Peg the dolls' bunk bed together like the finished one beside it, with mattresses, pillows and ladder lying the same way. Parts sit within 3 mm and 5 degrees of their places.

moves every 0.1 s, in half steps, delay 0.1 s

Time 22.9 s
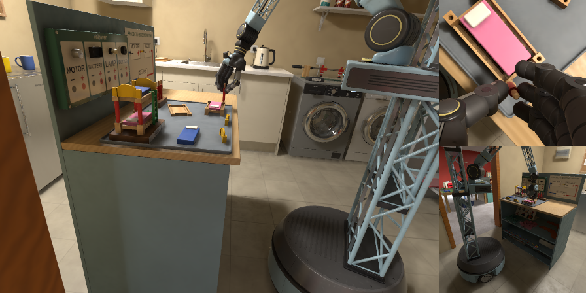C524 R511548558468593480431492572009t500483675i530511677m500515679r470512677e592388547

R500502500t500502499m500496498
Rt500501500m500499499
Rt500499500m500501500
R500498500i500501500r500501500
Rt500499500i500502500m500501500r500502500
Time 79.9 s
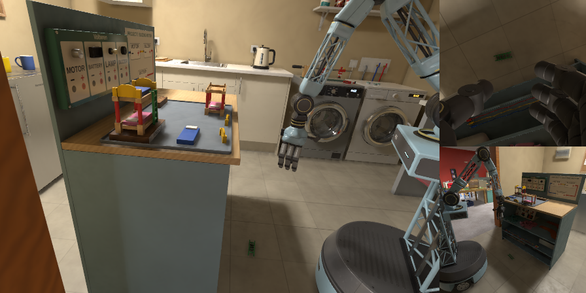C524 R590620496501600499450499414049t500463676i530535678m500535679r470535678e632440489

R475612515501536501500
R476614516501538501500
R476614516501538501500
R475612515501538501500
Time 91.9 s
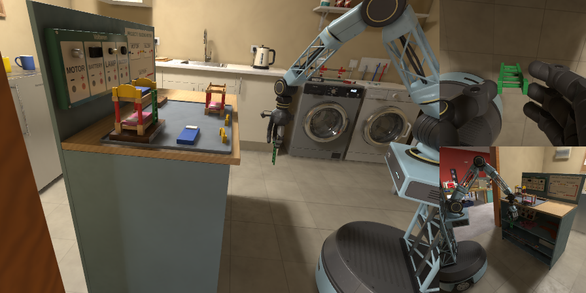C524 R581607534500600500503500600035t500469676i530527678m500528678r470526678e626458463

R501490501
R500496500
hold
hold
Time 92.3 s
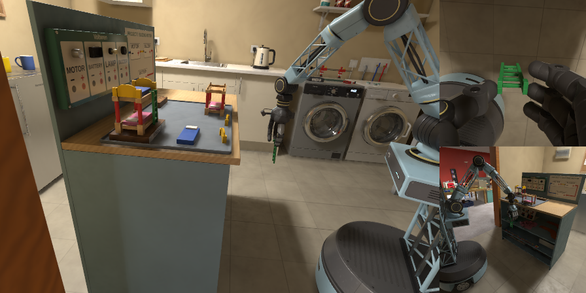C524 R582605534500600500504500600035t500469676i530527678m500528678r470526678e627457463

hold
R500496500
R500488500e500488500
R500480500e499478501
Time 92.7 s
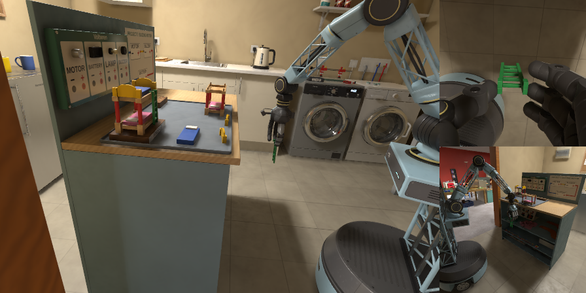C524 R581605534500600500504500600035t500469676i530527678m500528678r470526678e627457463

R500474500e497472500
R500468500e499466499
R500458500e501460499
R500450500e504456499
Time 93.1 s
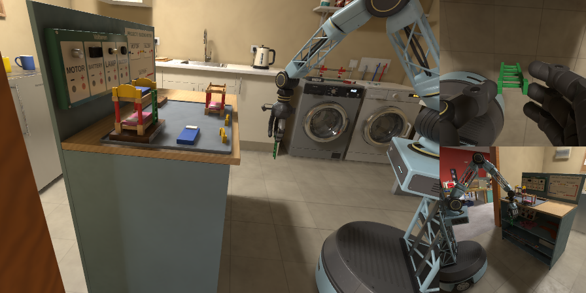C524 R581598534500600500504500600035t500469676i530527678m500528678r470526678e627452463

R500448500e506454497
R500454500e501456499
R500458500e500458500
R500460500e500458500
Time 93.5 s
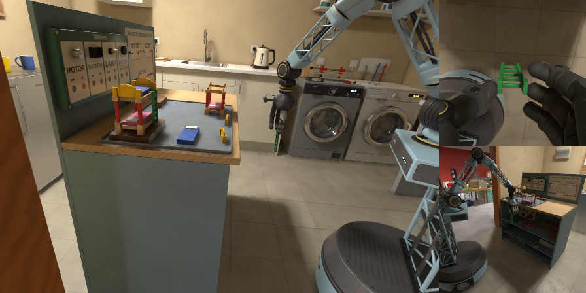C524 R581587534500600500504500600035t500469676i530527678m500528678r470526678e628442462

R500458500e500458500
R500458500e500458500
R500460500e500460500
R500462500e500462500
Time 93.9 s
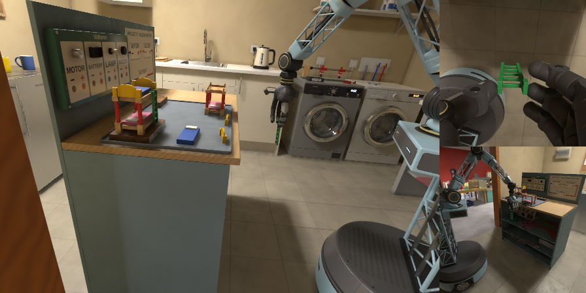C524 R581577534500600500504500600035t500469676i530527678m500528678r470526678e628430462

R500464500e500462500
R500462500e500462500
R501462499e500462500
R500462500e500462500
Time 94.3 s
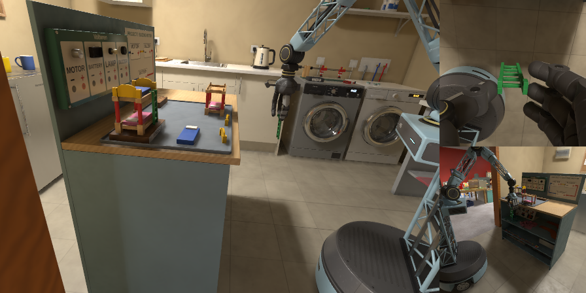C524 R581570534500600500504500600035t500469676i530527678m500528678r470526678e628424462

R500462500e500462500
R500462500e500462500
R500460500e500462500
R500462500e500462500
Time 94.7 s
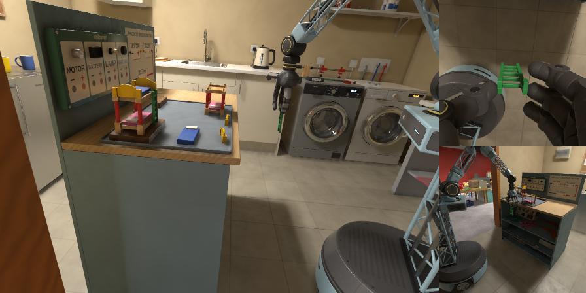C524 R581562534500600500504500600035t500469676i530527678m500528678r470526678e628416462

R500462500e500462500
R501464501e497462500
R500460500e499460499
R500462500e500460500
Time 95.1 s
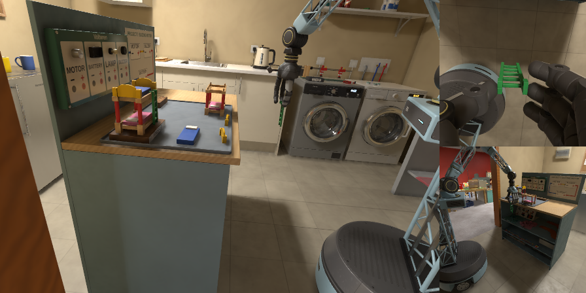C524 R581553534500600500504500600035t500469676i530527678m500528678r470526678e628407462

R500460500e500460500
R501460501e500460500
R500458500e500458500
R500458500e500458500
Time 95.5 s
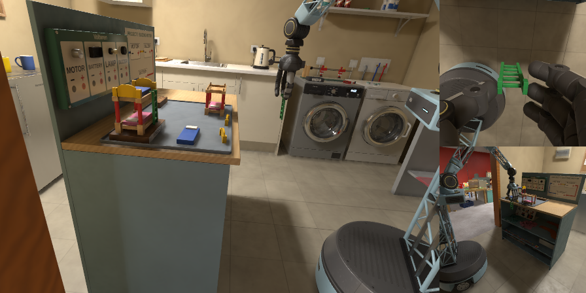C524 R581545534500600500504500600035t500469676i530527678m500528678r470526678e628399462

R500458500e500458500
R500460500e500458500
R500460500e500458500
R500462500e500460500
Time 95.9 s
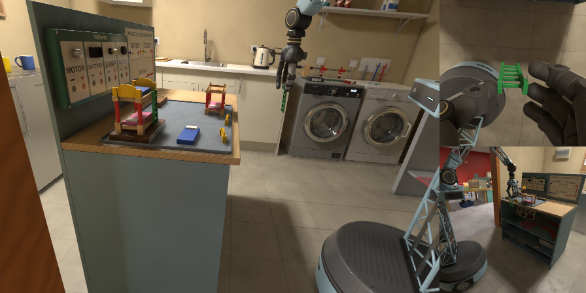C524 R581536534500600500504500600035t500469676i530527678m500528678r470526678e628390462

R500466500e497462500
R500472500e493466502
R500480500e496476501
R500490500e500488500
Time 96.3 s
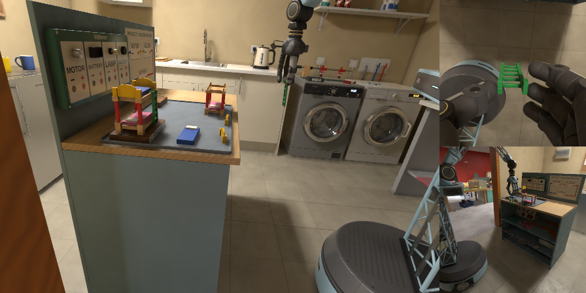C524 R581529534500600500504500600035t500469676i530527678m500528678r470526678e627382463

hold
hold
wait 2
B508500500
B523500500
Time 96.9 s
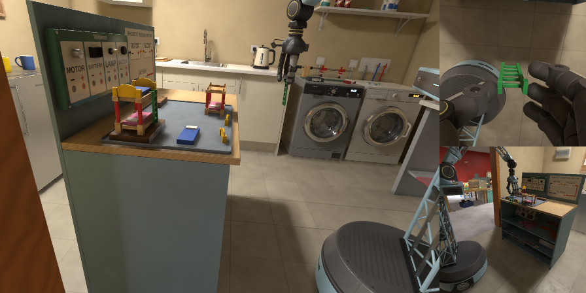C524 R581528534500600500504500600035t500469676i530527678m500528678r470526678e627380463

B538500500
B548500500
B551500500
B546500500
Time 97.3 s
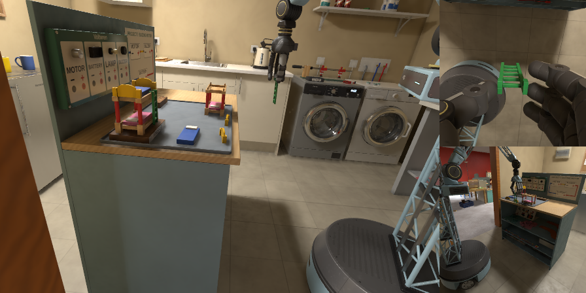C524 R568528541500600500504500600035t500469676i530527678m500528678r470526678e614380469

B536500500
B521500500
R504496499
hold
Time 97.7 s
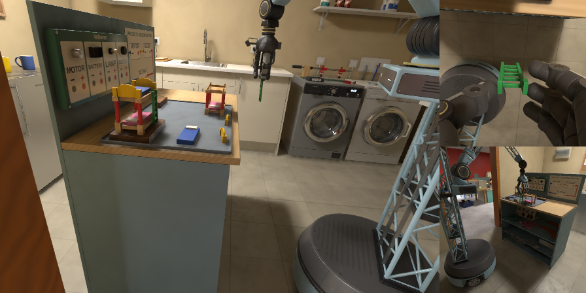C524 R554528548501600500504500600035t500469676i530527678m500528678r470526678e600380476

hold
hold
R473504499
R445506497503500500500
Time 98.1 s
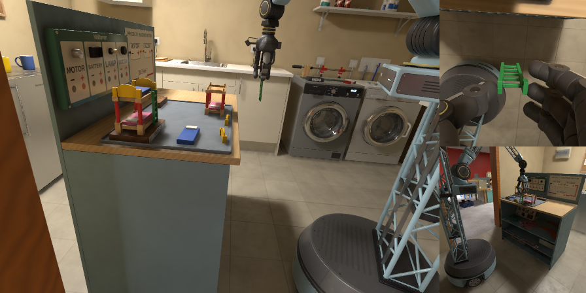C524 R554528548500600500504500600035t500469676i530527678m500528678r470526678e600380476

R416512494504500499500
R398514493506500500500
R392512496
R397512497504500501500
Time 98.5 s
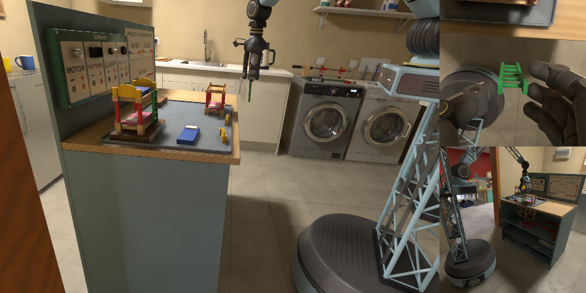C524 R538530547501600503504497600035t500469676i530527678m500528678r470526678e591388474

R417510500
R438506501
R455502504
R463502503e482522499
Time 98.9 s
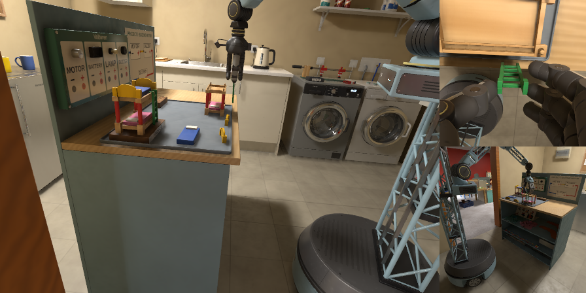C524 R519532546501600504504496600035t500469676i530527678m500528678r470526678e582397473

R477502500
hold
hold
hold
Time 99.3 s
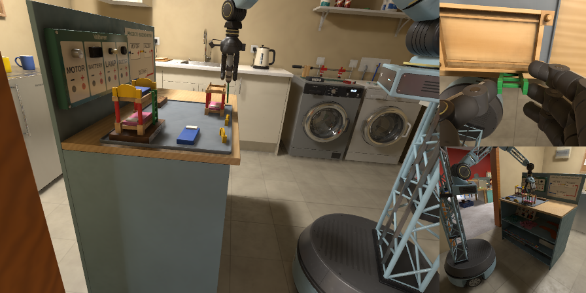C524 R514533546501600504504496600035t500469676i530527678m500528678r470526678e579401473

R496512501
R492524503
R493528502
R499522499
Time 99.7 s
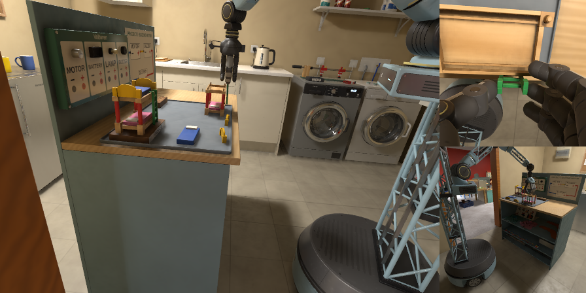C524 R513535547500600504504496600035t500469676i530527678m500528678r470526678e578402473

R501512499
hold
hold
hold
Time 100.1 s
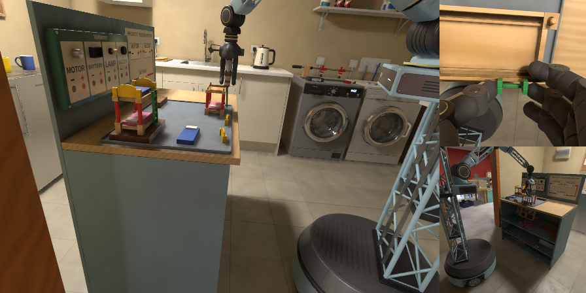C524 R513539547500600504504496600035t500469676i530527678m500528678r470526678e577404474

Rt500501500m500498500
Rm500499500
Rt500499500m500501500
Ri500501500r500501500
Rt500499500i500502500m500501500r500502500
Rt500498500m500501500
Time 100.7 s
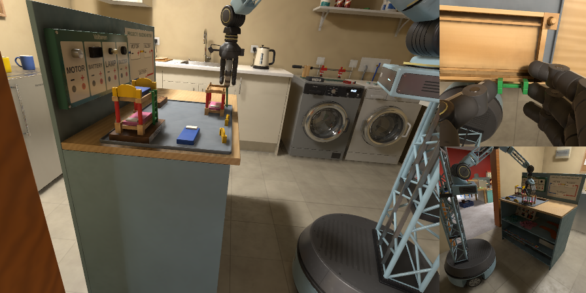C524 R513539547500600504504496600037t500468676i530527678m500529679r470527678e577404474

Ri500502500m500501500r500502500
Rt500499500i500502500m500502500r500503500
R500496500
R500482500
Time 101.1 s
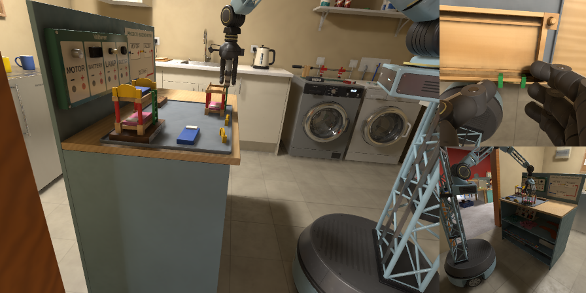C524 R513538547500600504504496600040t500467676i530530678m500530679r470529678e577404474

R500468500
R500458500
R500462500
R500476500
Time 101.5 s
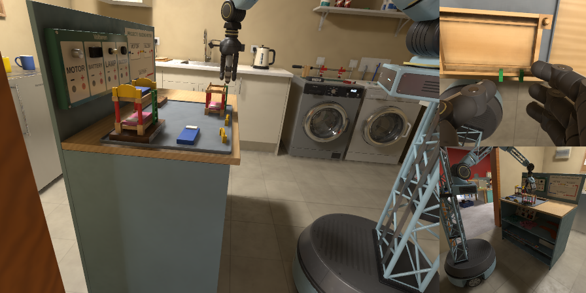C524 R513532547500600505504495600041t500467676i530531678m500531679r470531678e579401473

hold
hold
hold
R501492487500488500500t500499500i500501500r500501500
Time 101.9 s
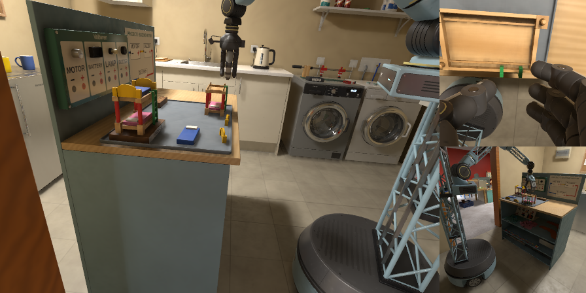C524 R513529547500600504504496600041t500467676i530531678m500531679r470531678e580399473

R501486470499474499500
R501486450499460499500
R498490439499450499500
R500494434499446499500
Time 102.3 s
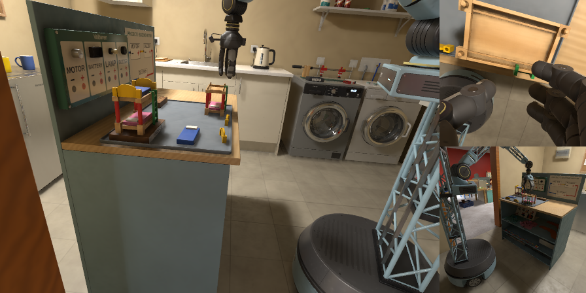C524 R513527539500600504481496598041t500466676i530531678m500531679r470532678e583395471

R499496432499444499500
R499498432499444499500e521478484
R499498432497444497500e520480486
R500502434497444497500e517482491
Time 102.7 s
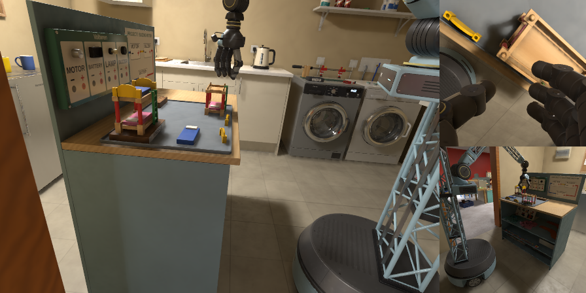C524 R513526524499600503442497582042t500466676i530531678m500531679r470532678e589390468

R499504435499444499500e515484493
R500512434499446499500e511488494
R500518434497446497500e507494496
R499532438497448497500
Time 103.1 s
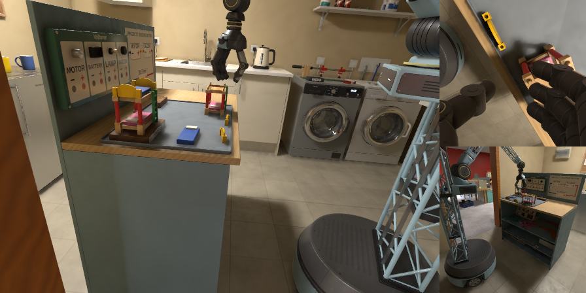C524 R513528509499600502414498551042t500466676i530531678m500531679r470532678e592386466

R499548441499450499500
R499566446497456500500
R499576458497466500500
R501578476499478499500
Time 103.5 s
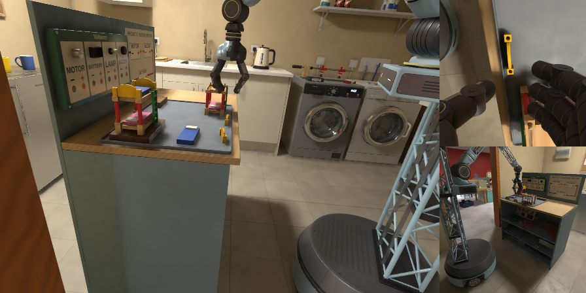C524 R513540497500600500401500517042t500466676i530531678m500531679r470532678e590388466

R501568487500488500500
R501548493
R501526499
R500510500
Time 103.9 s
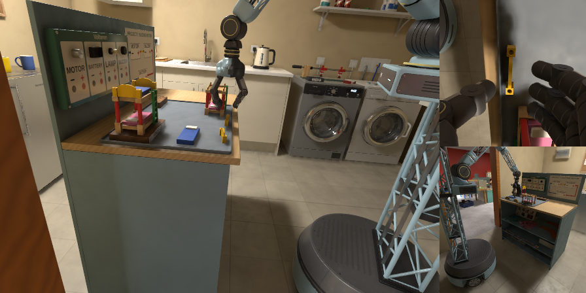C524 R513553494500600500400500509042t500466676i530531678m500531679r470532678e583395467

hold
R500500500
hold
R501502501t500502500i500498500m500497500r500497500
R501516501t500505500i500495500m500494500r500494500
R503534500i500495500m500494500
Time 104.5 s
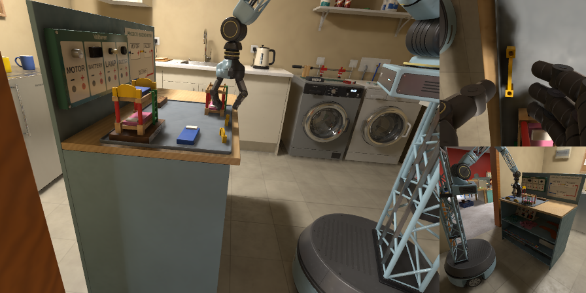C524 R513554494500600500400500509041t500466676i530531678m500531679r470531678e583396468

R501546501t500505500i500495500m500494500r500494500
R501550501t500505500i500495500m500494500r500494500
R501540501499498501500t500505500i500495500m500494500r500494500
R501528499t500505500i500495500m500494500r500494500
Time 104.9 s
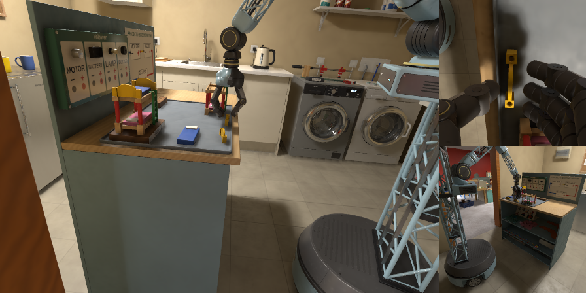C524 R513564494500600500400500509026t500473676i530524678m500522679r470523678e578403470

R501512499500500500500t500505500i500495500m500494500r500494500
Rt500505500i500495500m500494500r500494500
Rt500505500i500495500m500493499r500494499
Rt500505500i500495500m500493499r500494499
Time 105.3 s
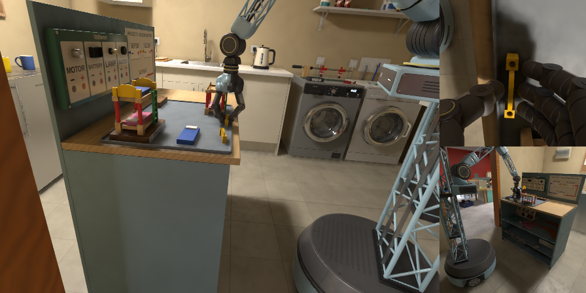C524 R513567494500600500400500509015t500478676i530519678m500516679r470517679e577404470

Rt500505500i500495500m500494500r500494500
R500500500t500505500i500495500m500495500
Rt500501500i500499500m500499500r500500499
Rt500503499i500498499m500499499r500499499
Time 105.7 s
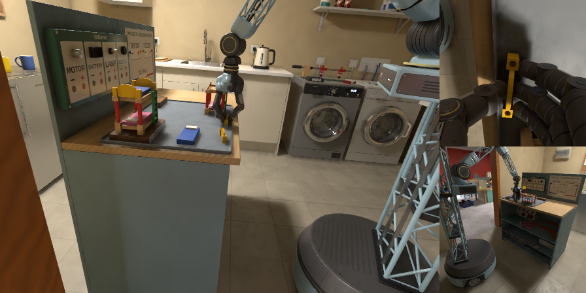C524 R513566494500600500400500509003t500482676i530514679m500509679r470511679e577404470

Rt500505498r500498499
hold
R500498500t500506498i500497499m500497499r500496499
R500482500t500505498
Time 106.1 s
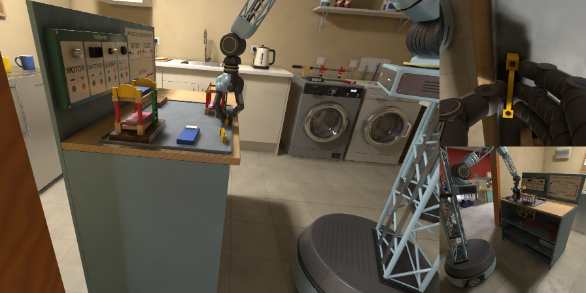C524 R513567494500600500400500509003t500483676i530514678m500509678r470512678e577404470

R500460503e515478490
R500432503500504500500e528462485
R497410506500510500500e539450485
R495398514500522500500e541450484
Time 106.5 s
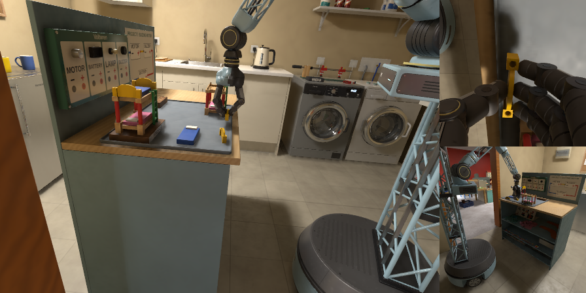C524 R513558494500600500400500510002t500483676i530514678m500509678r470511678e581399468

R490400521500534500500e536458482
R485416527499548499500e525474483
R482436533499556499500
R479454539500562500500
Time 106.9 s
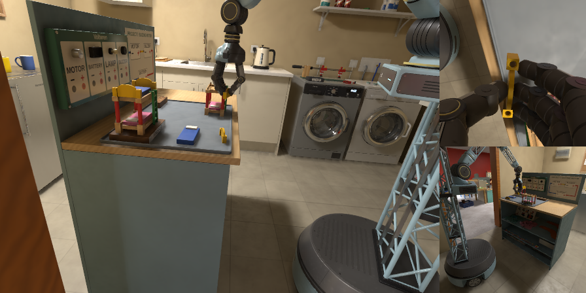C524 R511538499500600499406500534002t500483676i530514678m500509678r470511678e589390465

R479468541500566500500
R479480541500568500500
R479490541501568499500
R481494540501568499500
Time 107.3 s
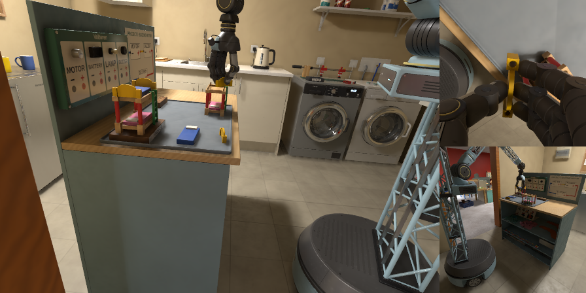C524 R507530507500600499433500575002t500483676i530514678m500509678r470511678e587391463

R479496541501568501500
R479500541501566501500
R482504538500562500500e473534493
R486514529500548500500e476530493
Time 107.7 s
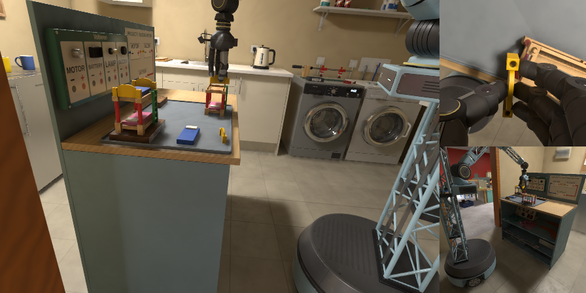C524 R502529516500600500479500598002t500483676i530514678m500509678r470511678e582397462

R490518519501532501500e483522497
R496512510501516501500e490512499
hold
hold
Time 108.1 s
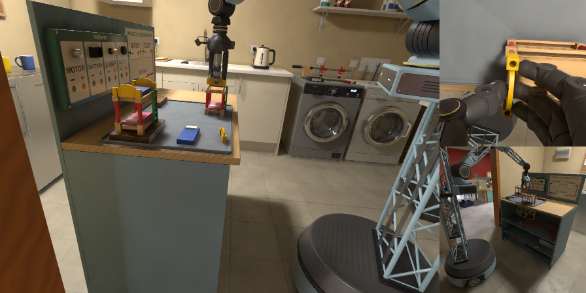C524 R500532521500600500505500600002t500483676i530514678m500509678r470511678e578402461

hold
R499504499506494500500
R499506499508490500500
R500508497507492498500
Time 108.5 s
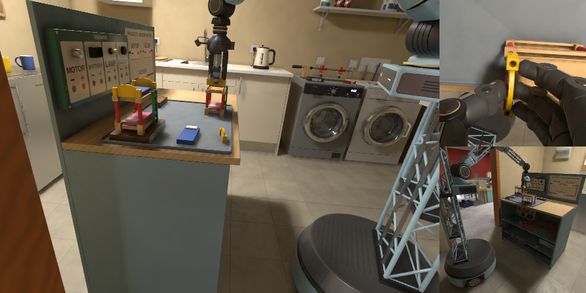C524 R499533521500600502502498600002t500483676i530514678m500509678r470511678e578402460

R501508501
R501518501
R500524500
R500518500
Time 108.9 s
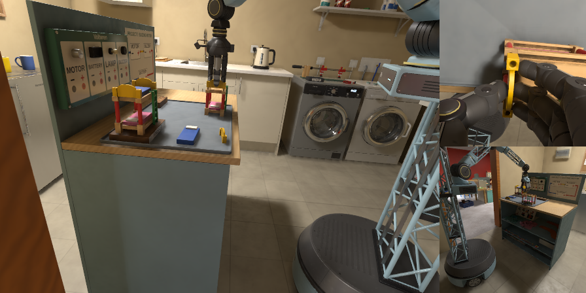C524 R500536521501600504500496600002t500483676i530514678m500509678r470511678e577404459

R500506500
hold
hold
R500502500t500504499m500499500r500497499
Rt500501500i500499500r500499500
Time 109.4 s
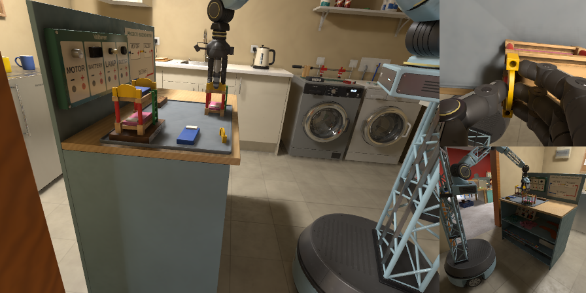C524 R499537521500600504500496600003t500483676i530514678m500509678r470511678e576405459

Rt500499500i500501500m500501500r500501500
R501500501
R501498501t500499500i500501500m500501500r500501500
R500496500t500499500i500501500m500501500r500501500
R500496500t500497500i500503500m500503500r500503500
R500492500t500493500i500506500m500509500r500509500
